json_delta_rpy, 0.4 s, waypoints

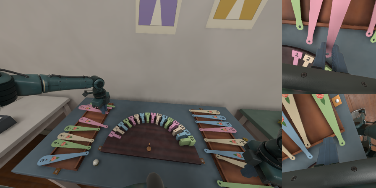R 283 -356 103, 0 -1 -100, -97 25 0, 0. L 531 296 100, 1 2 -100, 99 -15 0, 14. Base. Camera 117 10 533, 82 10 -56, 11 -99 0

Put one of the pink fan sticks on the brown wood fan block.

{"right": {"position": {"x": 0.0, "y": -0.1, "z": -0.1}}, "left": {"position": {"x": -77.4, "y": -139.1, "z": 7.2}, "rotation": {"roll": 4.5, "pitch": -0.9, "yaw": -3.4}, "grip": 0.00}, "base": {"forward": -0.1, "left": 0.0, "turn_left": 0.0}}
